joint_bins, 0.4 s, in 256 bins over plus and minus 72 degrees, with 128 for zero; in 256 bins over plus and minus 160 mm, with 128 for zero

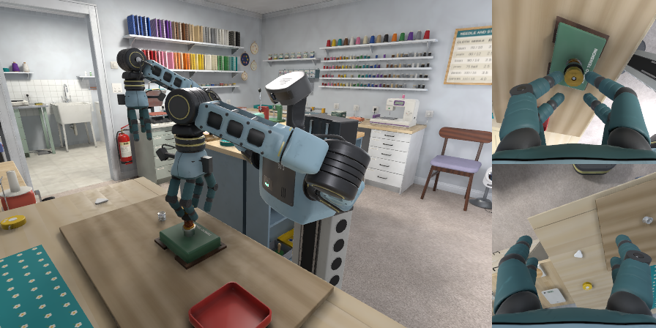R joints 139 12 -128 37 -43 115 109, 522 -204 209, 0 0 -100, 0 100 0, 112, tips 19 -66 131, 19 66 131, -19 66 131, -19 -66 131. L joints 128 39 -100 84 -62 108 -100, 471 200 110, 0 0 -100, -83 -56 0, 29, tips 18 23 131, 19 -23 131, -19 -23 131, -19 23 131. Torso joints 579. Base. Camera 618 721 384, -44 -84 -31, -89 46 1

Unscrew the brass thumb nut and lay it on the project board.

128 128 128 128 128 128 128 255 128 128 128 128 128 128 128 128 128 128 128 128 129 126 125 124 128 127 77 67 128 128 128 128 128 128 128 128 128 128 128 128 128 128 128 128
